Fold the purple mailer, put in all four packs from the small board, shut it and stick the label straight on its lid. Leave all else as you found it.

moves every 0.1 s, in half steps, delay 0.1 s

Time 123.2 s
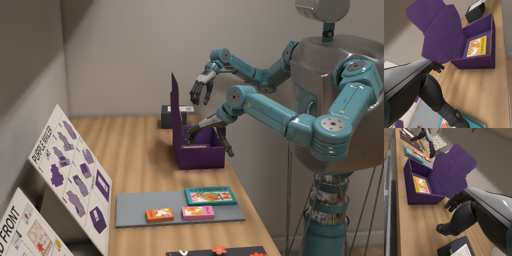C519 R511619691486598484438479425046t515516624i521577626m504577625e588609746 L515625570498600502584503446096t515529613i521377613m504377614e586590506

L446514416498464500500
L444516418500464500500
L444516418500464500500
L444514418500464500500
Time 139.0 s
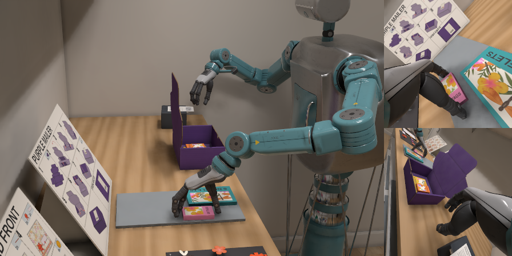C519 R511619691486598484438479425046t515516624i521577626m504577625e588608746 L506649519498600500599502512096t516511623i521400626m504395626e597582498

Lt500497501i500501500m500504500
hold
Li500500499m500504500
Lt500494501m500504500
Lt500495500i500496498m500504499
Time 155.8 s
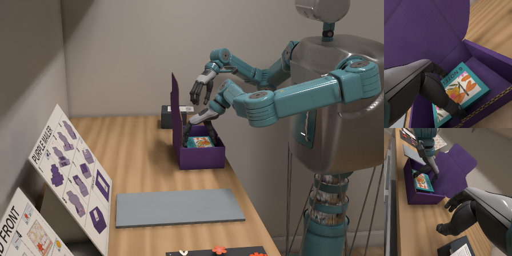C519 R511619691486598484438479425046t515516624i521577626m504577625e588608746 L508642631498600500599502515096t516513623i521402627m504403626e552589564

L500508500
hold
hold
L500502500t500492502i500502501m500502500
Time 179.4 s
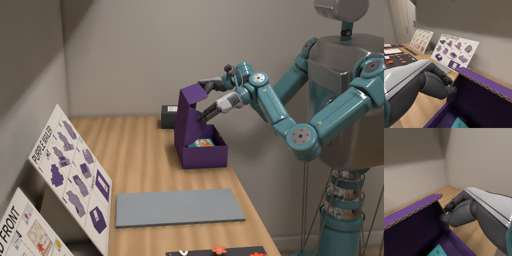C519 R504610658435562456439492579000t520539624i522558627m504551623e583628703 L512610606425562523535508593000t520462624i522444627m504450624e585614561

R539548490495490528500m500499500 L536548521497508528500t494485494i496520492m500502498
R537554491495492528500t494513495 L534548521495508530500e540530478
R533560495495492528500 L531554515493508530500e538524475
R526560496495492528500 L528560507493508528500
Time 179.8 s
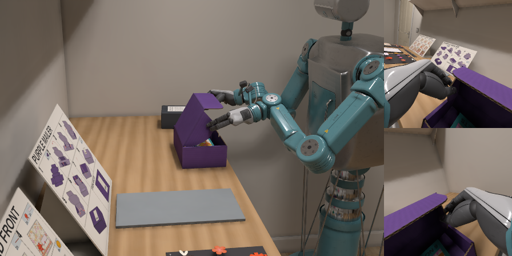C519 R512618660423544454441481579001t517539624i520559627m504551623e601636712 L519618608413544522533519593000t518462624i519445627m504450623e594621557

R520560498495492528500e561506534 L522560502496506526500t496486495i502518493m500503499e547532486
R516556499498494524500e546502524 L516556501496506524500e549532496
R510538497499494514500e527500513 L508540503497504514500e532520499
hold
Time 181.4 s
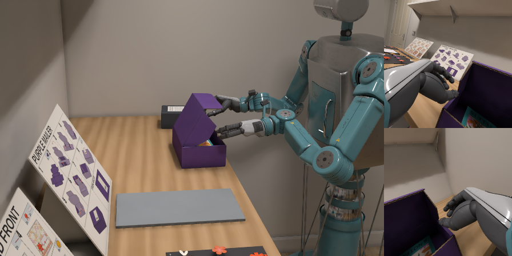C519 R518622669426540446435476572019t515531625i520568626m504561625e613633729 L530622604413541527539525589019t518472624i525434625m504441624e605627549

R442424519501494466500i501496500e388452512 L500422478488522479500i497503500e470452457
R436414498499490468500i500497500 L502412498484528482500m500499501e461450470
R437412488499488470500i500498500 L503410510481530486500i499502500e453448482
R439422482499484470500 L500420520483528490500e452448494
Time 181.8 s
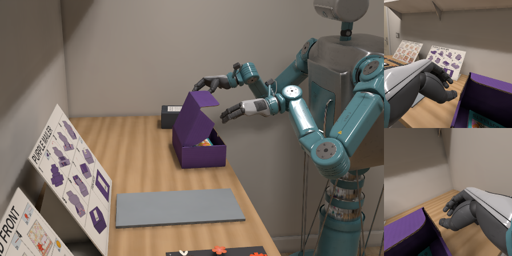C519 R506605672440556443427492568018t515530625i521564626m504563625e592623733 L531605601426556537558526577019t516470624i521436625m504437625e600617540

R453454470501478472500 L497446538484522497500
R470486459500472476500 L495474554486516503500
R478508454500468480500 L492492562488512505500
R478514452500466482500 L492500564489510507500e472496542
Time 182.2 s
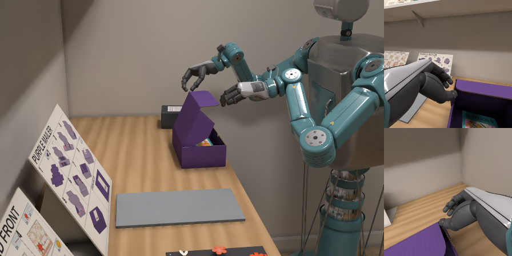C519 R498598664463566434416507554017t515531625i521563626m504563625e574612727 L531595610433562540569533564018t516470624i521437625m504437626e590610542

R480520450500466480500 L492502564491510509500e474496540
R480520450502468480500t499498500 L490502563491510509500e476496542
R480518450502468480500 L490500563489510509500e478494544
R480518450500468482500 L492500564489508507500e480492544
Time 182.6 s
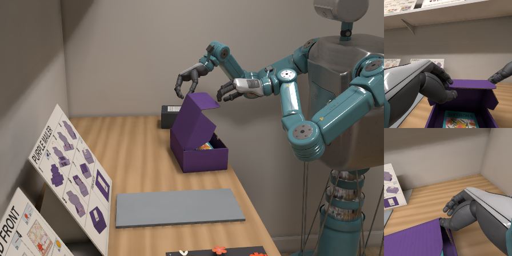C519 R495602653491570429407520532017t515531624i521563626m504563625e567608721 L528596624432561540571542556018t516470624i521437625m504437626e585609551

R480520450500468480500 L492500562489508507500e482492543
R478522450502468480500 L490502563489510509500e484492541
R479520448502468480500 L490502563491510509500e484492541
R480518452502470482500t501500500 L493500558491510507500
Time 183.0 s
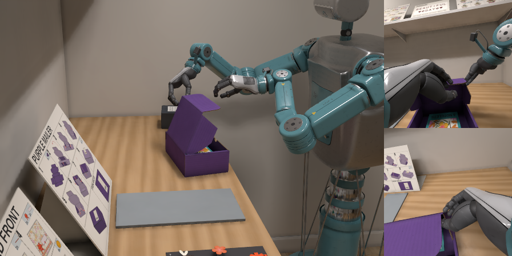C519 R492606643519569431407535509019t515529624i521563626m504563625e560601711 L526596637430560540571551548018t516470624i521437625m504437626e580607561

R489514471501482490500m500500501 L497500536
R497510488
R500506498500500500500t499504499m500501501
Rt499505499
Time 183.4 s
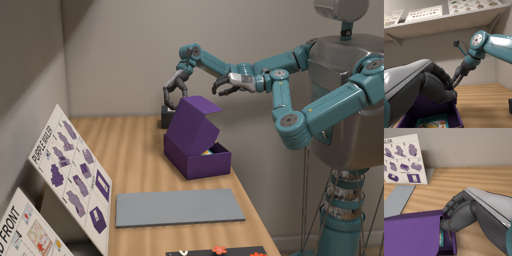C519 R490607638532568434409540498022t516526625i521563626m504563625e556595703 L526596644430560540572554544018t516470624i521437625m504437626e579606567

Rt499506499 L498500500500500500500
Rt498507499m500501501
R500506500 L497500494500498500500
Rt498507499 L483496466500490500500
Rt498508499 L465490439500480500500
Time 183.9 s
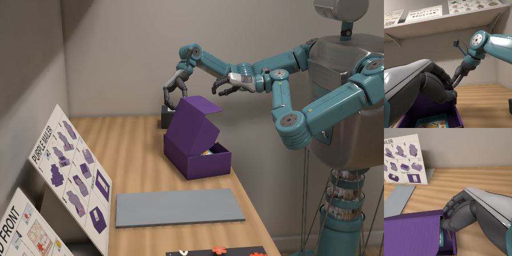C519 R490607638532568434409540498021t516527625i521564626m504564625e556595703 L526596644430560540571554544018t516470624i521437625m504437626e579606567

Rt498508498i500499499 L457488426500476502500e497488470
Rt498509498 L458492428500476502500e497486470
L471510447500482500500
R500504502t498509498i500498500 L487526471500490500500
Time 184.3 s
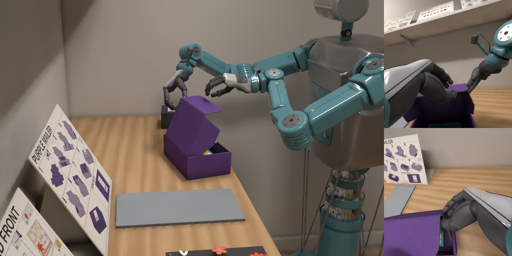C519 R490607638532568434409540498021t516528625i521564625m504564625e556595703 L517593629424559528563555555018t516470624i521437625m504437626e578604561

R503494514t498510498 L497524490
R500482524500498498500t497510497 L502514498
R476478520500490500500m501498500 L508512505
R451478506500480500500i500496499m501497499 L514514505
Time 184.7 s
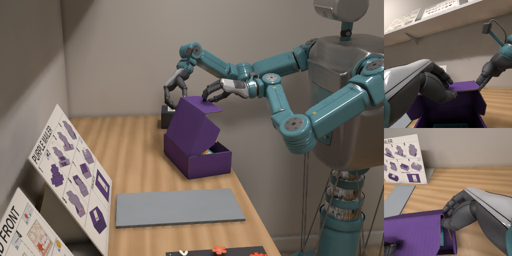C519 R490606640532568434409541497020t515531625i521565626m504566626e556594704 L516598625423559525561555558018t516470624i521437625m504437626e580606559

R453490486500478500500m501497499 L514514503m500500499
R466502475500484500500t501502499i500501500m500499499 L510512503
R476508474500488500500t501500500 L508510505
R482508476500490500500t502499501m499500500 L508508505
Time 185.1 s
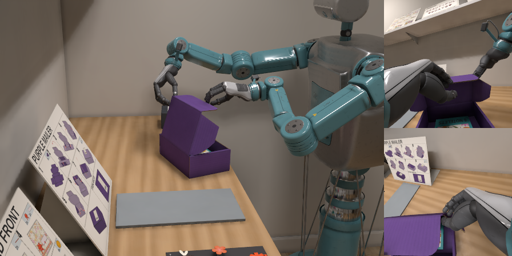C519 R482603638541568439410541484012t513536623i521562625m505563625e551579694 L518600626423559525561555558018t516470624i521437625m504437625e581608559

R490508483500494500500t502499501e501426444 L506506503
R497506494502498500500t502498501e505460470
Re503490492
Rt501498500m500499500
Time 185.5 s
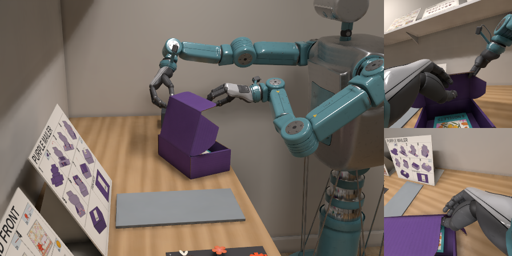C519 R480604635545568441411541479015t515533624i521563625m504564625e551566683 L520602626423559525561555558018t516470624i521437625m504436625e582609560

hold
R501500506t500493500i500505500m500505500e498524520 L509500495t499505500i500495500m500495500
R506498521e500554546 L523500490
R513496531500502500500 L536502481500498498500
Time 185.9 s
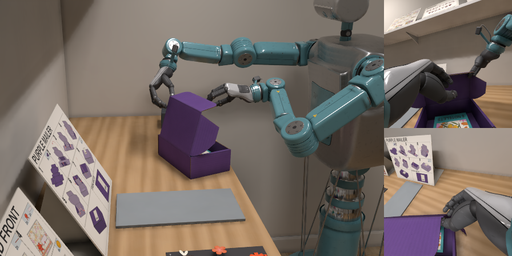C519 R480604635544568442411541480018t515531624i521564625m504564625e551567685 L520601626423559525561555558020t516471624i521436625m504436625e582609559

R517488536498504504500 L541504470504494498500e512508479
R519482536495506508500 L540504453510490497500e524520476
R519472536495512512500 L538504435516484495500e548546478
R521468534495516516500 L537506423521478494500e566562486
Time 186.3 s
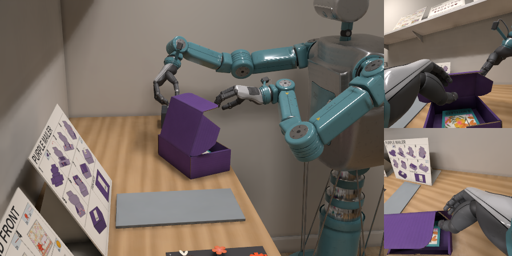C519 R483602642540569440409538482027t515526624i521568625m504568625e551582698 L529602620423559524559552562028t515475624i521432625m504432625e585612555

R521470532492518519500 L533508421523478494500e569562490
R519482530492518521500 L523508428521478494500e563552496
R516504526492522523500 L505508440516480495500e548538504
R514518521491524527500 L494506453514484497500e537528509
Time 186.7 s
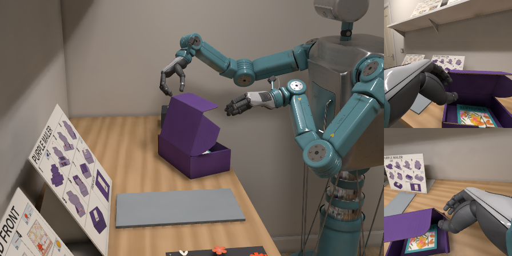C519 R486596649522570432403524494027t515526624i521568625m504568625e557593712 L535603603422559522551538577028t515475624i521432625m504432625e599624552

R512526519491524527500 L490508459514486497500e531526513
R512526517489524527500 L490506459514486495500e529522517
R513528515489524527500 L490506457512484495500e526522520
R512526517491524527500 L490506457512484497500e526520522
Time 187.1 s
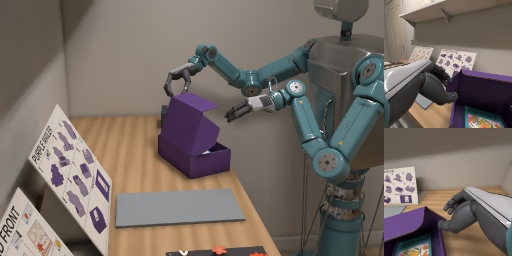C519 R488601653494567426401504511027t515526624i521568625m504568625e567607721 L534605594422559520543527586028t515475624i521432625m504432625e607630554

R512528517491524527500 L490508459514486497500e522518520
R511524515492520523500 L491506465512488497500
R505514507495512512500 L496504482
L499500494
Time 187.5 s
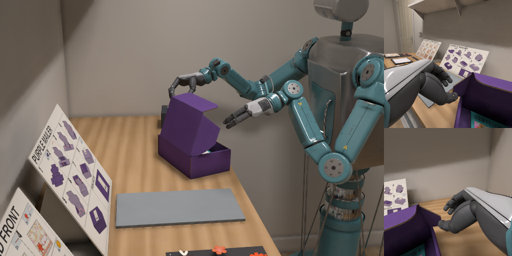C519 R490606657469559425405486528027t515526624i521568625m504568625e579619724 L532606585422559518535517592028t515475624i521432625m504432625e611633558

R500500498500500500500 L500500498500498500500
R500500500 L500500500
hold
hold
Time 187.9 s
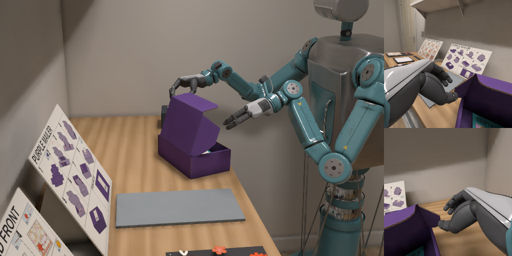C519 R490606657467558426406485530027t515526624i521568625m504568625e580620723 L532606584422560517533517593028t515475624i521432625m504432625e611633558

hold
L500498500
hold
hold
R488510479 L478510500502498500500
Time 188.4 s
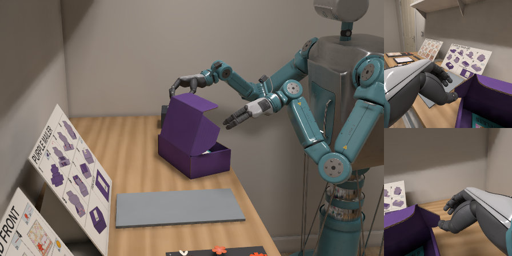C519 R490606657467558426406485530027t515526624i521568625m504568625e580620723 L532606584422559517533517593028t515475624i521432625m504432625e611633558

R476520458500498498500 L454522502502496498500
R469524449 L444528501502494498500
R472522453502498498500 L450524501502494500500
R485514470 L470514501502496500500
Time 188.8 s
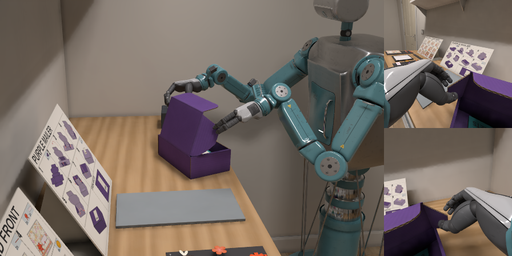C519 R485610649469559425405486529027t515526624i521568625m504568625e577620717 L522611584421560516530515594028t515475624i521432625m504432625e609633561

hold
hold
hold
Rt500502500i500498500m500497500 Lt500497500i500502500m500502500
Rt500504500i500496500m500495500 Lt500495500i500504500m500504500
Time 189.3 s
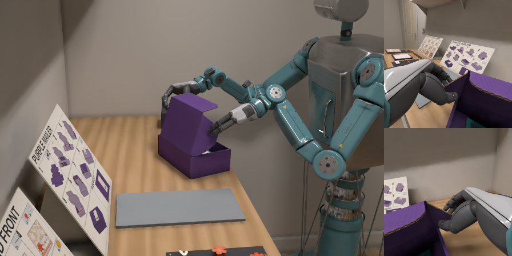C519 R484611646469559426405486528027t515526624i521568625m504568625e575620714 L520612584421560515529514595028t515475624i521432625m504432625e608632562

Ri500496500m500495500 Li500504500
Rt500504500i500496500m500495500 Lt500495500i500505500m500504500
Rt500503500i500496500m500495500 Lt500496500i500505500m500504500
Rt500503500i500496500m500495500 Lt500496500i500505500m500504500
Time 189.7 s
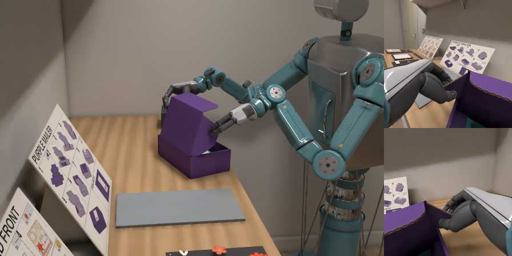C519 R484611646469559426405486528019t515529624i521564625m504563625e575620714 L520612584421560515529514595019t515470624i521436625m504435625e608632562

Rt500503500i500495500m500494500 Lt500496500i500505500m500504500
Rt500503500i500495500m500494500 Lt500496500i500505500m500504500
Rt500503500i500495500m500494500 Lt500496500i500505500m500504500
Rt500503500i500495500m500494499 Lt500496500i500505500m500504500
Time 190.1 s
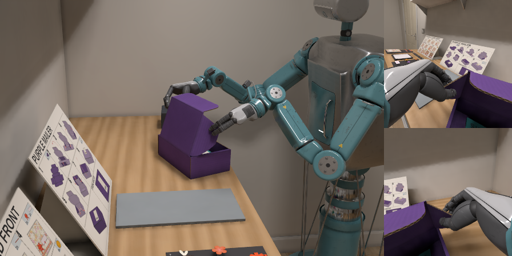C519 R484611646469559426405486528010t516533624i521559625m504557626e575620714 L520612584421560515529514595009t515465624i521442626m504440625e608632562

Rt499504500i500495500 Lt500496500i500501500m500504500
Ri500495500m500497500 Lt500496500m500504500
Rt499500500i500499500m500499500 Lt500496500i500499499m500505500
Rt501511496i499493497m501495498 Lt500499500i500503500m500500499
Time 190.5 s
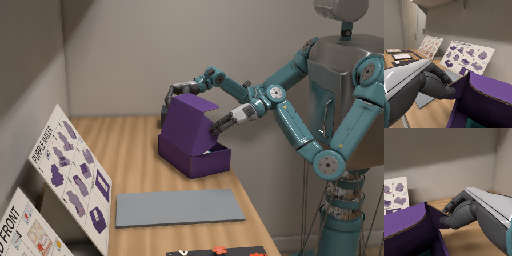C519 R484611646469559426405486528002t515536624i521553626m504552626e575620714 L520612584421560515529514595002t515461624i521444626m504445625e608632562

Rt503522491i498487493m501492495 Lt501488496i500510497m500503498
Rt504530485i498482490m501489493 Lt503477489i499517493m501507496
Rt504528486i499484491 Lt504470484i498521490m501511495
R500500500t504529487i500483492m501489494 Li498520490
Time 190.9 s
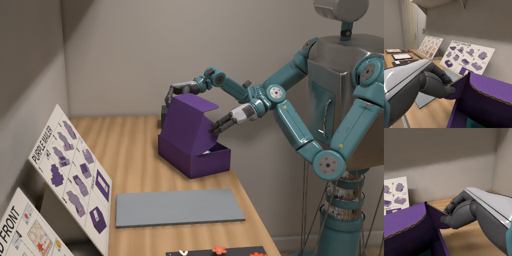C519 R484611646469559426405486528000t515538623i520550624m504551625e575620714 L520612584421560515529515595000t516459624i522446626m504445625e608632562

Rt504528487 Lt503471485i497521490
hold
hold
hold
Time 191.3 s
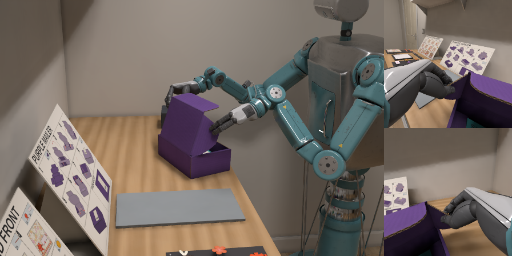C519 R484611646469559426405486528000t515538623i520550624m502551625e575620714 L520612584421560515529515595000t516459624i522447625m505446625e608632562

R502502502500502498500 L498500502
R513500511500510496500 L491498509502500498500e490494501
R526500520500520496500 L482498516504502498500
R534498523500526496500 L480496520504504498500
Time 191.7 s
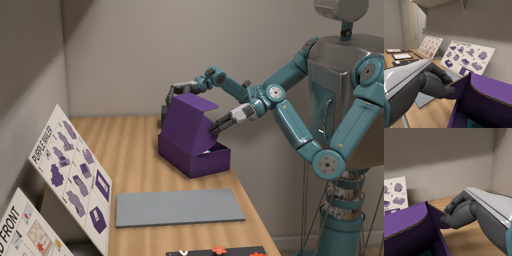C519 R485611647467560427406487531000t515538623i520550624m502551625e576621714 L519612585422560515529514595000t516459624i523447625m505446625e607632563

R536498523501528494500 L480496524504508496500
R534498523501530494500 L478496526504510496500
R534496523500530496500 L477496530504512496500
R532496519500530496500 L477496532502512496500
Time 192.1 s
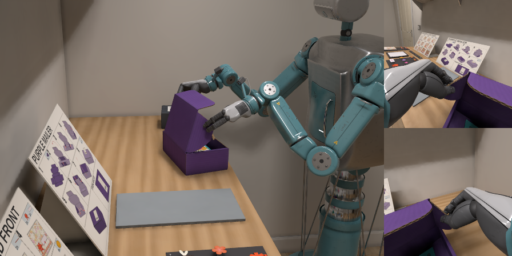C519 R491611653454561435414489550000t516538624i519551625m502549624e581626712 L515611590424561520533510594000t516459624i523447625m505446625e603630566

R531496517501528494500 L477494534502514496500
R531496513499528494500t502529486i500481490m502493496 L477496536502514496500e477486508
R529496511499526494500 L479494534502514498500e474482498
R518496504500514496500 L488496525e482488494
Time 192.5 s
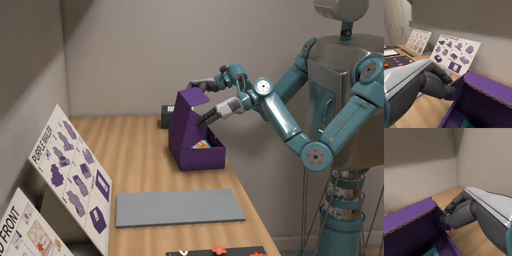C519 R497610659443563447427492568000t517538624i519552625m503548624e584629707 L510610596428563528541507591000t516459624i523446626m505448624e599628568

L495500512t503470484i497522488m500507496e494494497
R503498494500498500500t500528486
hold
hold
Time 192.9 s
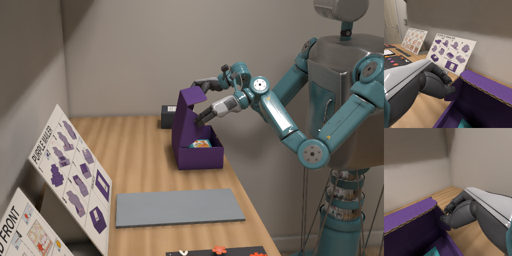C519 R500610660440564451433493574000t517538624i520552625m503548624e585629705 L508610599429563530544507590000t517459624i520446625m505448624e597626568

R504500482498502500500t499526488i499483492m501494497e495498491 L500498518500500498500t502473487i499521490m500506497
R509502473498506500500t498523490i500485493m501496498e491498485 L499500532500496500500t502476489i500519492m500505498
R511504469498506502500t497520492i499487494e496500482 L499502536502496502500t501479491i499518493m500504499
R513506467497502506500t494518492i496488494m501498499 L503506534501500506500t499481492i499518493m500503499
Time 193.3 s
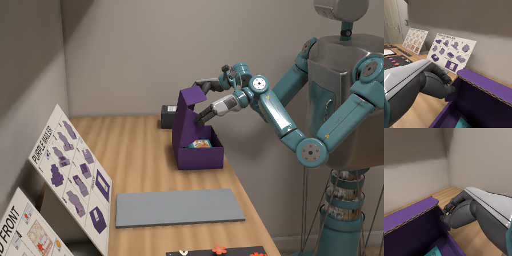C519 R500610659438564454436493576000t519538624i524553625m504548624e584629703 L508610601428564528542507591000t518459624i521444626m504448624e595626570

R522516474497498516500t492517493i494489495m500499500 L517516530501502516500t498483493i503518493
R532530485496494524500t493516494 L530532521500504524500t497484493
R537540493495494528500t493514495i500486495 L537542517497506528500t496485494i502518493
R536548497495494530500i500486495 L537546515497508530500t495486494m500503498
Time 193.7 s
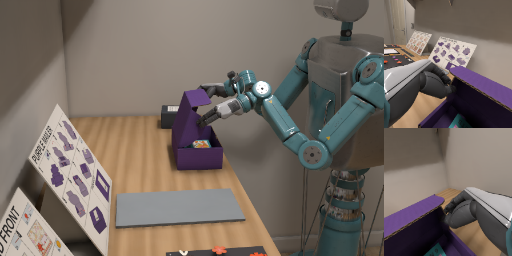C519 R504613657430556456440488579000t518538624i520556626m504550625e590633704 L511613604421556525537512592000t519458624i519441627m504447625e601629571

R532554499495494530500t494513495 L533552511497508530500t494487495m500502499
R526558500495494530500i500487495m501497498e570512543 L528554507497506530500i500518494e556520463
R520558502495494528500 L522556504497506528500e545512466
R514556501498494526500 L516552503498506526500
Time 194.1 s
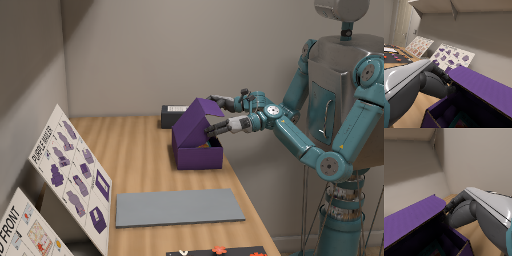C519 R511622658419537454444477580000t516538624i521555626m504549625e607638712 L518622604410537524534524591000t518459624i521441627m504448624e614635564

R510538497 L510534505t494486495m500502499
R505520494500494504500 L503516506498506504500
hold
R499506492
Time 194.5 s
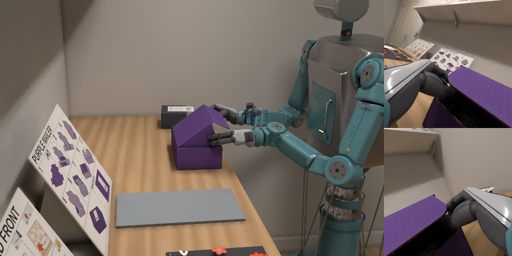C519 R513628660416526452446471579000t516537624i522555626m504550625e614638715 L520628604407526524531529591000t517460625i523442627m504449624e619637561

Rt496510496i499491497m500498499
Rt499503499i500497499m500499500
R499504492t500499500i500501500m500501500
Rt500499500i500501500m500502500
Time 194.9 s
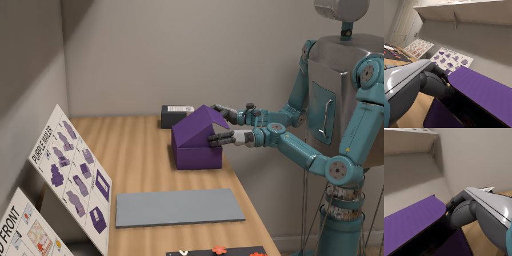C519 R513628660416525452446471579001t516536624i522555626m504550625e614638715 L520628604407526524532529590000t517460625i523442627m504449624e619637561

Rt499499500i500501500m500503500
Rt499498499i500501499m500503500
Rt499495499i500504499m500508500
Rt499492500i499506499m500511501
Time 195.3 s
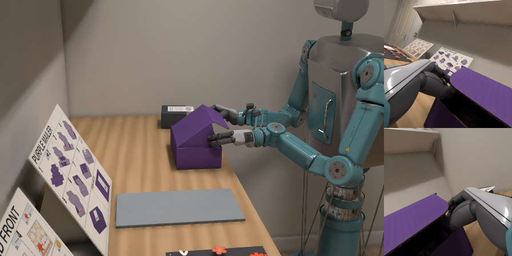C519 R513628659416526451445471579006t517534624i522559626m504552625e614638715 L520628604407526525532529590000t517461625i523443627m504449624e619637561

Rt499495500m500509500 L502502504
Rt499499500i499504499
Rt500502500i499502499m500502500 Li497516493
hold
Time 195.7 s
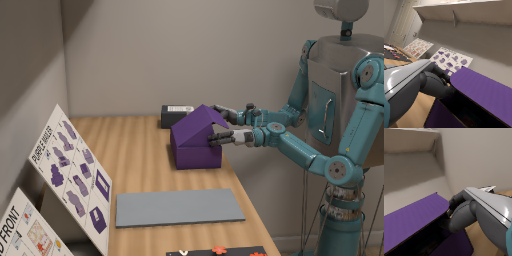C519 R513629659417526451445471578020t515528624i521565625m504562625e614638715 L520628605407526525532529590000t517461625i523443627m504449624e619637561

Ri499499500
Ri500498501 Lt496485494
R506498501i500497501
R535494511502500496500
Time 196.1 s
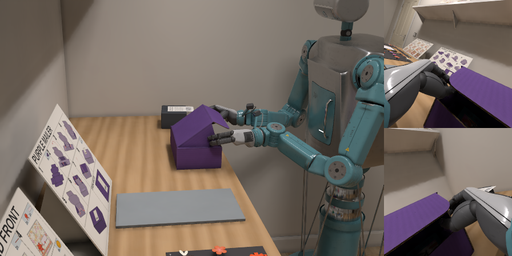C519 R513629659417526451445471578019t515530624i520566625m504563625e613638715 L520628605407526525532529590000t516461625i521443626m504449624e618637561

R560492528503498492500i500496500
R543484552504496482500e524480564
R510478571507496472500i501498500e487466577
R476462562507492468500i501500500
